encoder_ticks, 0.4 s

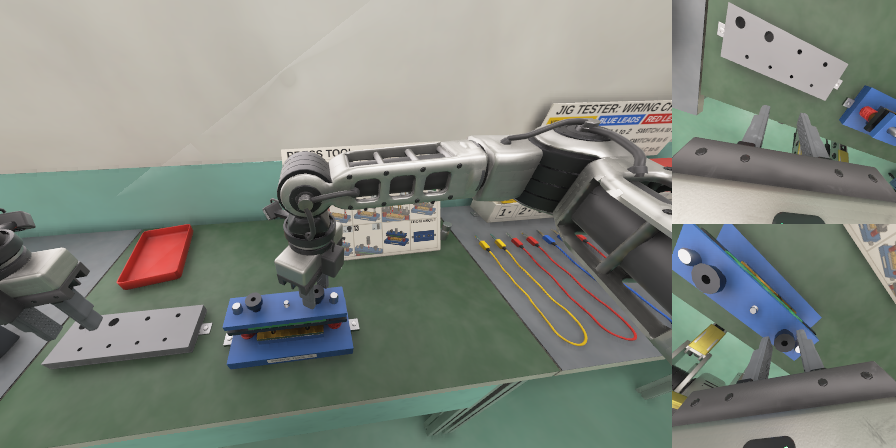R joints 94 16 -94 105 -87 86 -148, 367 1 137, 0 0 -100, 84 -55 0, 35. L joints 103 85 -99 124 93 -92 -131, 331 353 157, 0 0 -100, 19 -98 0, 39. Torso joints 342. Base. Camera 125 -9 477, 78 -8 -62, -10 -99 0
3115,2232,978,3245,1054,3029,363,35,3216,3019,923,3458,3106,998,562,39,342,0,0,2048

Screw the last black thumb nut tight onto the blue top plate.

3116,2232,977,3245,1054,3029,374,17,3216,3019,923,3458,3106,998,561,39,342,0,0,2048
